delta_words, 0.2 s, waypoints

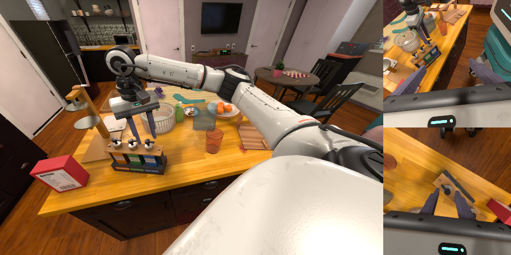R -168 334 340, 0 100 -1, -85 0 -53, 45. L -301 192 43, 54 66 52, 68 3 -74, 128. Base. Head -42 40. Camera 532, 0 64 77, 100 0 0

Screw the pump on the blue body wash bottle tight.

R tipaway 1 ccw 26 E500500
